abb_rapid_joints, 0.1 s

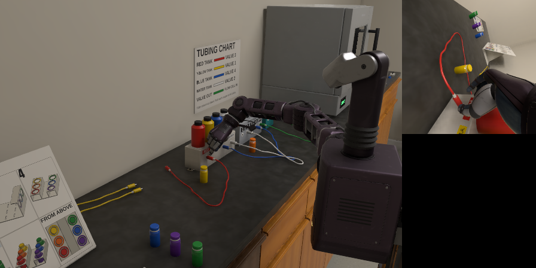R joints 93 74 -97 58 135 -70 -113, 510 -475 82, 44 -9 -89, 20 98 0, 18, tips 13 18 104, 13 61 105, 6 37 61, -8 34 54, -18 33 47. Torso joints 705. Base. Camera 128 819 653, 30 -89 -35, -95 -32 1
MoveAbsJ [92.6,74.2,-96.8,57.7,134.9,-69.6,-113.4], vmax, fine, tool0;
g_MoveTo 18.2;
Set_thumb [12.7,18.2,104.4];
Set_index [12.9,61.0,105.1];
Set_middle [5.5,36.9,60.6];
Set_ring [-8.2,33.7,54.4];
Set_little [-18.3,33.2,46.9];
Set_torso [704.7];
Set_base [0.0,0.0,0.0];

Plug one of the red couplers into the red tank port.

MoveAbsJ [92.9,74.5,-96.6,58.1,134.6,-69.9,-113.1], vmax, fine, tool0;
g_MoveTo 17.7;
Set_thumb [13.1,18.2,104.3];
Set_index [12.9,60.4,105.2];
Set_middle [5.5,36.5,62.1];
Set_ring [-8.2,33.9,55.0];
Set_little [-18.3,33.2,48.0];
Set_base [-0.1,0.1,0.0];
